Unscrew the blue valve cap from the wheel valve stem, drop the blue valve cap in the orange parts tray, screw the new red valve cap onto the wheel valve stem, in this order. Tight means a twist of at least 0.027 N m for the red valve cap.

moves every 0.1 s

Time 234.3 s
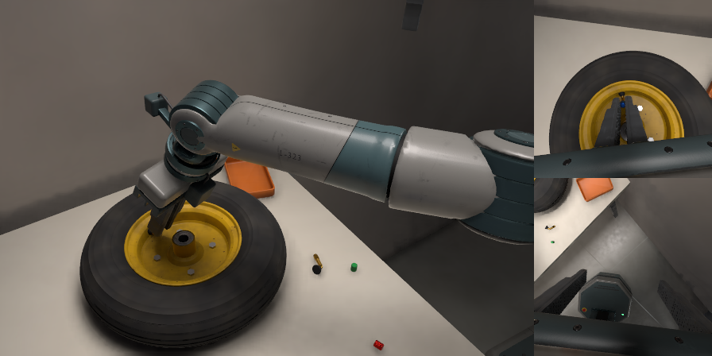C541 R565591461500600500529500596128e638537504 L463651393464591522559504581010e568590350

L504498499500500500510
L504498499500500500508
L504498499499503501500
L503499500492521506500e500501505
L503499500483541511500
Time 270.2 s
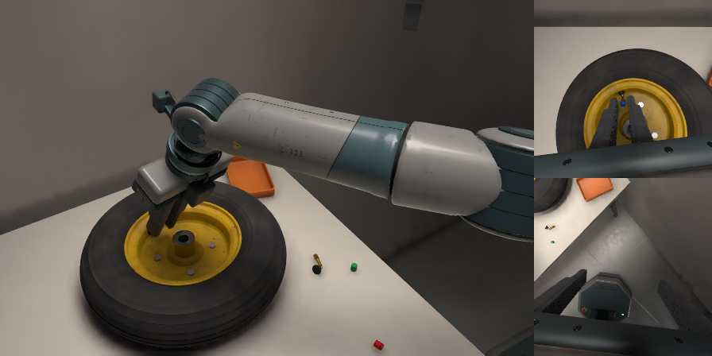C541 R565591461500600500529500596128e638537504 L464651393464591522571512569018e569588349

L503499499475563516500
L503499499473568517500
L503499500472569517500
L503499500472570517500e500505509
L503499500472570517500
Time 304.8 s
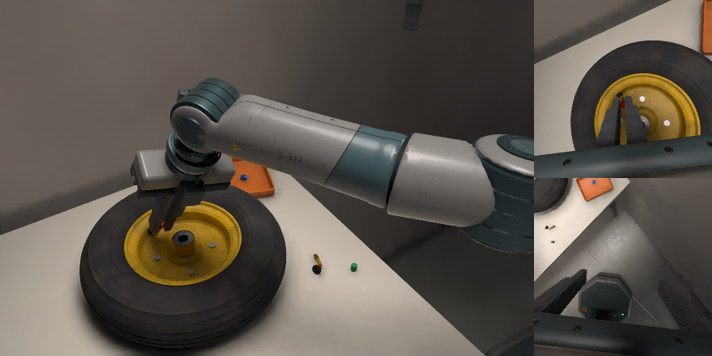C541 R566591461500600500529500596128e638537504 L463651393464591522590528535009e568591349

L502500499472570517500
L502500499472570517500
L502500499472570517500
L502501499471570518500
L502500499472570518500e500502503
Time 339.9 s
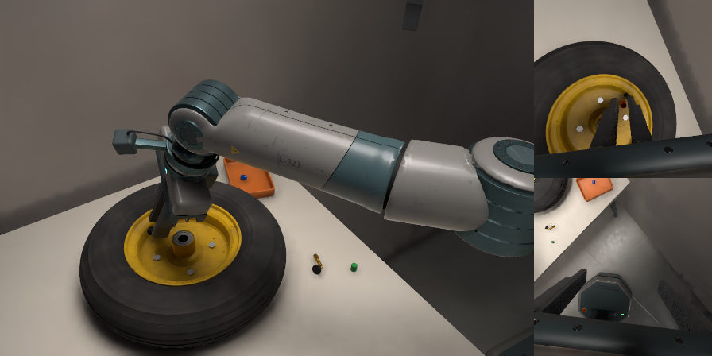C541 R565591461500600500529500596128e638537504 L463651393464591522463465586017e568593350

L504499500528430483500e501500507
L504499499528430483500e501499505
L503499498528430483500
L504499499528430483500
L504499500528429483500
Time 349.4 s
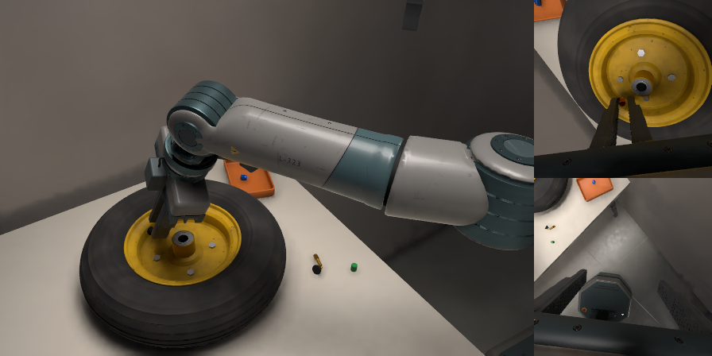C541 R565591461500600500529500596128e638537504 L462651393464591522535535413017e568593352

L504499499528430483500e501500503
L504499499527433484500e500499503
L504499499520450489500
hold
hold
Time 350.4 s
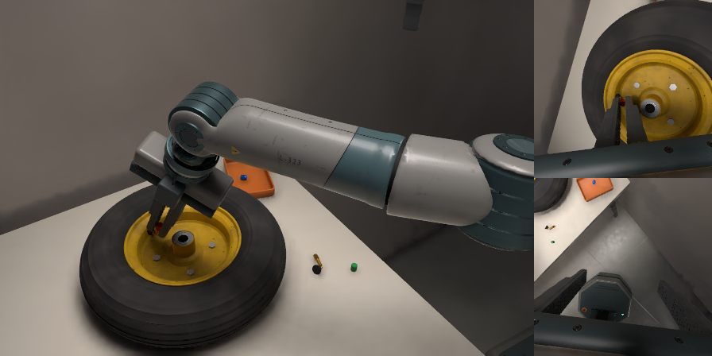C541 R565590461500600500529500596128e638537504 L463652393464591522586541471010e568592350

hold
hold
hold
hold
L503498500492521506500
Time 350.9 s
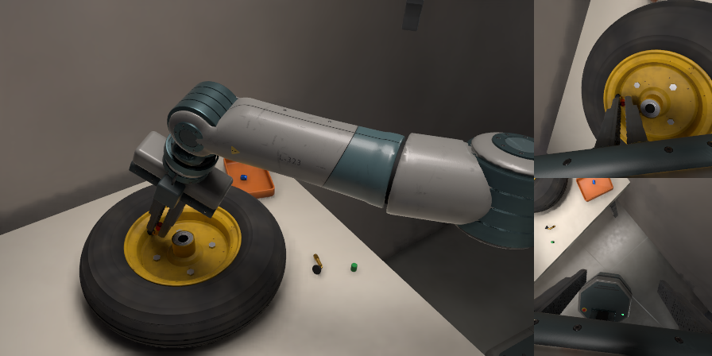C541 R565591461500600500529500596128e638537504 L463652393464591522586541470009e568592351

L503498500483542511500
L503498500476559515497
L504498500473566516500
L504498500473568517500
L504498499472569517500
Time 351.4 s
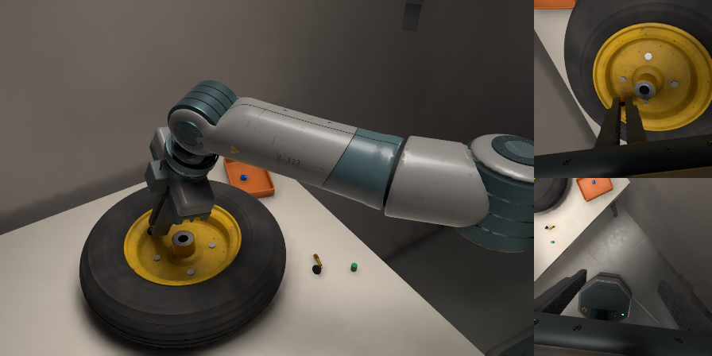C541 R565591461500600500529500596128e638537504 L462652393464591522529533410009e568593351

L504498499472570517500
L504498499472570517500
L505498499472570517500
L505498498472570517500e500501505
L505498498472570517504e501499504
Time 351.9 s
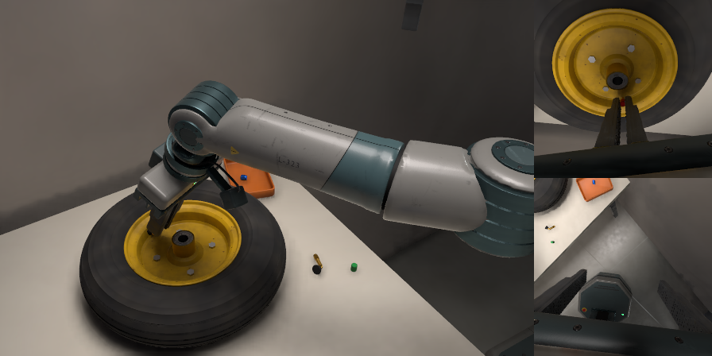C541 R565591461500600500529500596128e638537504 L463651394464591522438494422009e568593350

L504498497472570517500
L504498497471569517500
L504498497471569517500
L504497497472569518500
L503497497472569518500
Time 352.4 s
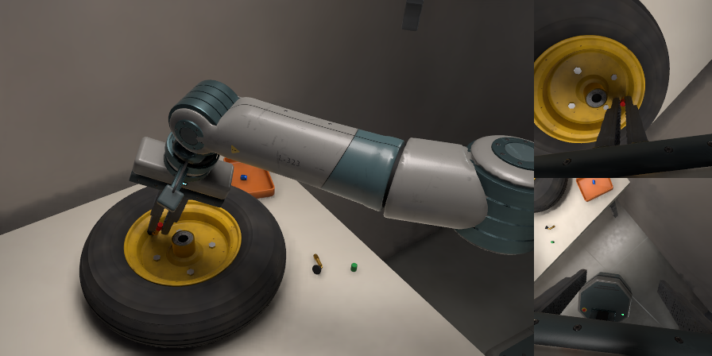C541 R565591461500600500529500596128e638537504 L463652394464591522408461510009e568593350

L503497496472570518500
L503497497472570518500
L503497498472570517500
L503497498472570517500e502500512
Re497503499 L504497499472570517500
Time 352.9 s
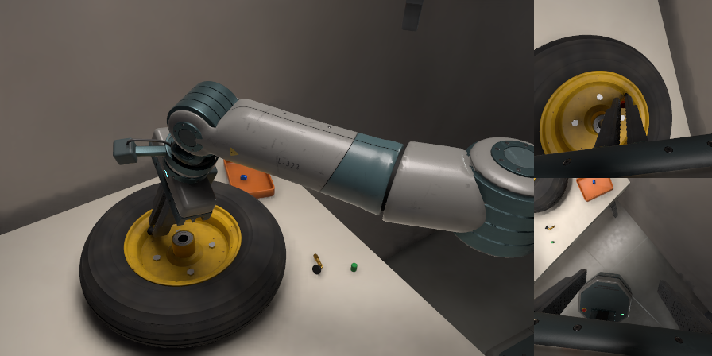C541 R565591461500600500529500596128e638537504 L463651393464591522468466588010e568594350

L504498499473566517500
L504498498480549513500
L504498498488529508500
hold
hold
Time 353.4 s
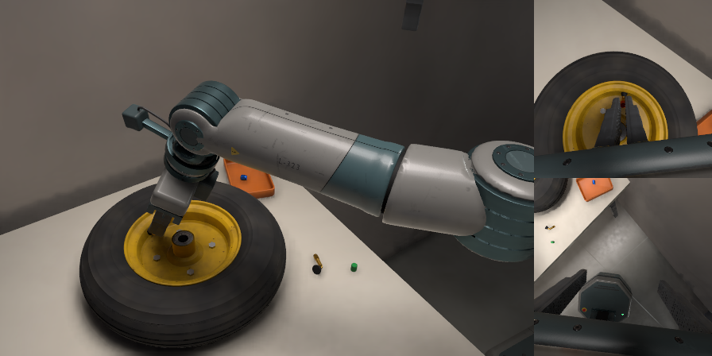C541 R565591461500600500529500596128e638537504 L463651393464590522521485597009e568594349

hold
hold
L504498498500500500517
hold
hold
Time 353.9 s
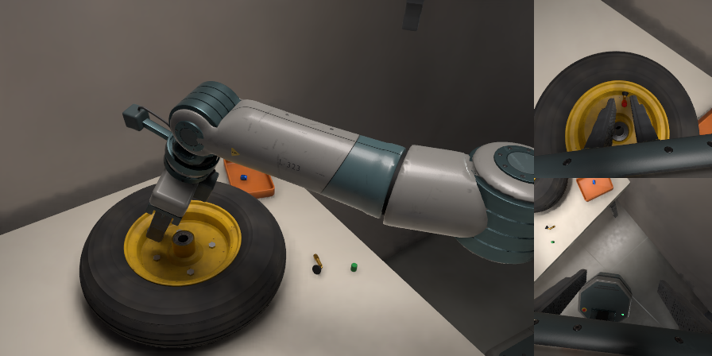C541 R565590461500600500529500596128e638537504 L463651393463590522522485596026e568594348

hold
L504498500
L506493499e500494502
Re497502499 L508485497e500489493
L512473493
L515460491
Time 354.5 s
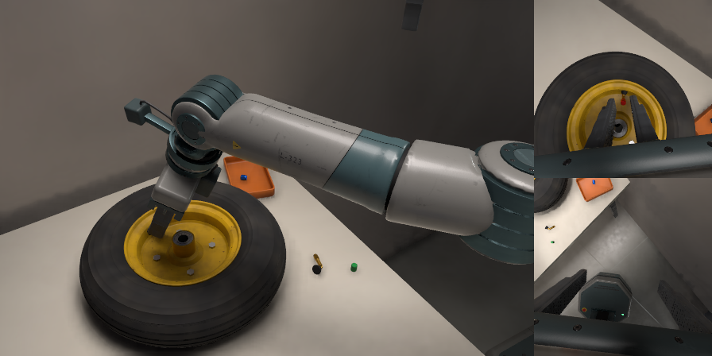C541 R565590461500600500529500596128e638537504 L464648392464590522522486596026e568590344

L515450492
L513443493
L510447496
L508456497
L506471499
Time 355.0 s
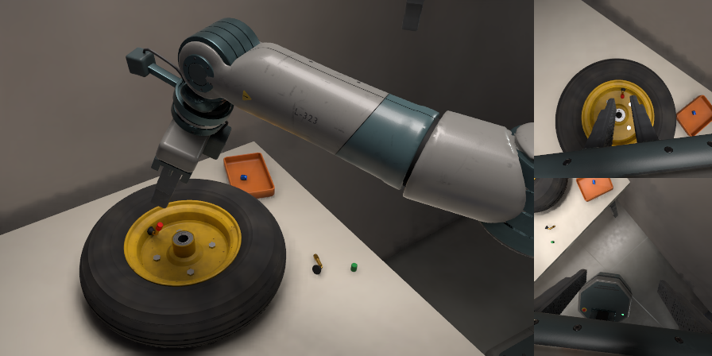C541 R565591461500600500529500596128e638537504 L468629390463590522522485596026e569580338

hold
hold
hold
hold
hold
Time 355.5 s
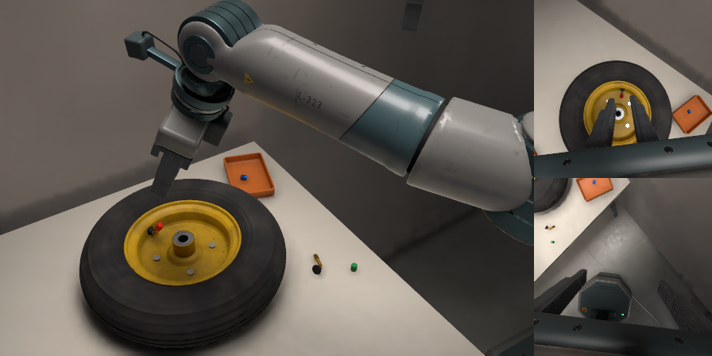C541 R565591461500600500529500596128e638537504 L468625390464590522522485596026e570579339

hold
hold
hold
hold
hold
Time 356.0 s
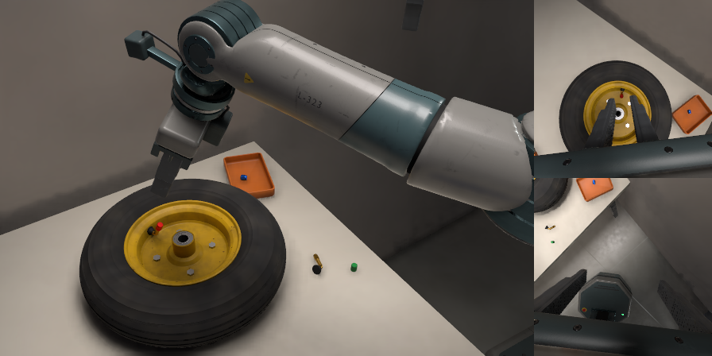C541 R565591461500600500529500596128e638537504 L468625390464590522522485596026e570578339

done
